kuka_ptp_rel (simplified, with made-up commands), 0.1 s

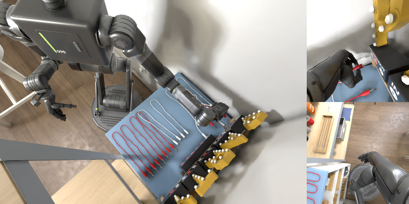R joints -15 8 -19 140 5 -100 90, 263 -88 122, 4 69 -72, 53 -62 -57, 96, tips 15 -12 123, 21 106 124, 4 106 125, -13 107 122, -28 104 102. L joints 0 32 44 77 -31 -87 105, 163 779 99, 4 45 -89, 82 -53 -23, 1, tips 17 -35 106, 18 -57 108, 7 -45 62, -10 -42 56, -22 -42 51. Torso joints 363. Base. Camera 449 380 940, -35 -1 -94, -11 99 3

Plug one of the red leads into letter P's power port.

L: PTP_REL {A1 0.10, A2 -0.01, A3 -0.07, A4 -0.62, A5 -0.15, A6 0.57, A7 0.51}
L: GRIP(0.0)
